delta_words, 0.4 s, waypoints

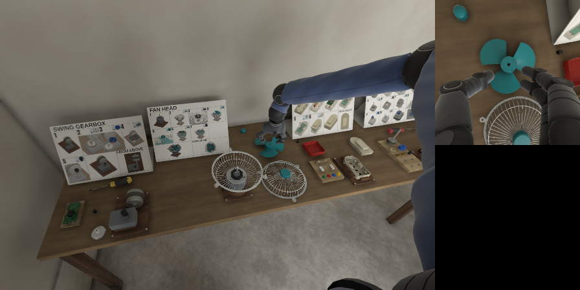R 290 788 833, 11 94 33, 99 -10 -5, 54, tips 0 -39 177, 15 38 178, -15 38 178. Base. Camera 890, 0 71 71, 100 0 0

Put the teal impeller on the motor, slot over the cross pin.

R right 1 down 14 away 2 ccw 5 tipright 2 open 2t500499500i500501500m500501500 B500500500
